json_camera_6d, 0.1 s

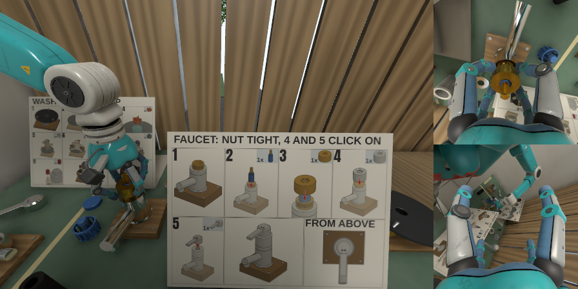R 178 -195 7, -90 33 28, -1 -67 74, 126, tips 0 -73 123, 72 0 123, 0 72 123, -72 0 123. L -201 94 350, 0 85 52, -52 44 -73, 48, tips 0 30 122, 31 0 122, 0 -31 123, -30 0 123. Base. Camera 397, 0 -85 -52
{"right": {"position": [0.178, -0.195, 0.007], "rotation": [-0.434, -0.667, -0.606, -0.011, -0.669, 0.744], "gripper": 0.126, "thumb": [0.000, -0.073, 0.123], "index": [0.072, 0.000, 0.123], "middle": [0.000, 0.072, 0.123], "ring": [-0.072, 0.000, 0.123]}, "left": {"position": [-0.201, 0.094, 0.350], "rotation": [0.856, 0.272, -0.439, -0.517, 0.444, -0.732], "gripper": 0.048, "thumb": [0.000, 0.030, 0.122], "index": [0.031, 0.000, 0.122], "middle": [0.000, -0.031, 0.123], "ring": [-0.030, 0.000, 0.123]}, "base": [0.000, 0.000, 0.000]}

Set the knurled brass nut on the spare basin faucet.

{"right": {"position": [0.178, -0.195, 0.007], "rotation": [-0.434, -0.667, -0.606, -0.011, -0.669, 0.744], "gripper": 0.126, "thumb": [0.000, -0.073, 0.123], "index": [0.072, 0.000, 0.123], "middle": [0.000, 0.072, 0.123], "ring": [-0.072, 0.000, 0.123]}, "left": {"position": [-0.201, 0.094, 0.351], "rotation": [0.999, 0.031, -0.045, -0.054, 0.518, -0.854], "gripper": 0.049, "thumb": [0.000, 0.031, 0.122], "index": [0.030, 0.000, 0.122], "middle": [0.000, -0.032, 0.123], "ring": [-0.030, 0.000, 0.123]}, "base": [0.000, 0.000, 0.001]}
